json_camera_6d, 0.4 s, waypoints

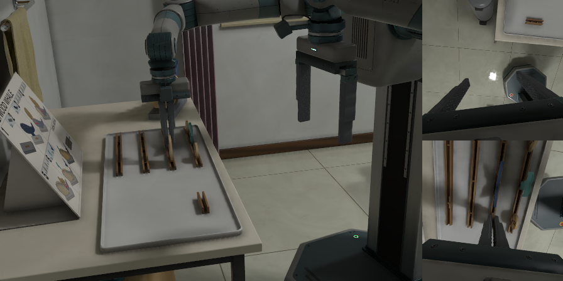R -116 -4 1510, 6 93 36, 99 -11 13, 5. L 217 -30 1056, 5 93 37, -39 -32 86, 128. Base. Camera 1353, -5 -93 -36
{"right": {"position": [-0.116, -0.004, 1.510], "rotation": [-0.163, -0.349, 0.923, 0.985, -0.110, 0.132], "gripper": 0.005}, "left": {"position": [0.217, -0.030, 1.056], "rotation": [-0.918, 0.189, -0.349, -0.393, -0.317, 0.863], "gripper": 0.128}, "base": [0.000, 0.000, 0.000]}

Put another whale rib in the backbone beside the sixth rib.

{"right": {"position": [-0.125, -0.099, 1.540], "rotation": [-0.294, -0.332, 0.896, 0.954, -0.154, 0.256], "gripper": 0.000}, "left": {"position": [0.217, -0.029, 1.056], "rotation": [-0.918, 0.190, -0.349, -0.393, -0.316, 0.863], "gripper": 0.128}, "base": [0.000, 0.000, 0.000]}
